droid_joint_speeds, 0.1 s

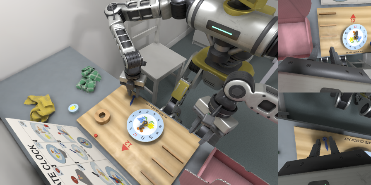R joints 69 57 -90 122 -109 81 -141, 347 -206 746, 0 0 -100, -46 89 0, 28. L joints 80 49 -77 130 -108 91 65, 390 144 880, 30 -7 -95, -23 -97 0, 35. Torso joints 318. Base. Camera 693 193 1387, -44 -46 -77, -72 70 -1

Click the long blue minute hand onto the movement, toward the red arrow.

[-0.06, -0.03, -0.04, -0.06, -0.07, -0.07, -0.01, 0.74, 0.00, 0.00, 0.00, 0.00, 0.00, 0.00, 0.00, 0.69, 0.000, 0.000, 0.000, 0.00]
